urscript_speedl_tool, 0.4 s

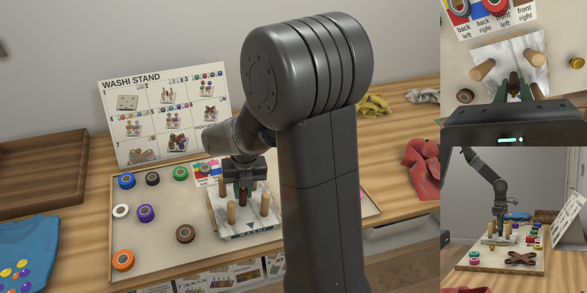R 41 652 511, 0 100 0, 100 1 9, 23. Base. Camera 741, -2 68 73, 100 3 0

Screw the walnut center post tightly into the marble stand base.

speedl(in_tool([0.002, 0.000, 0.000, 0.00, 0.00, 0.53]), a=5)
rq_move(225)
set_base([0.000, 0.000, 0.000])
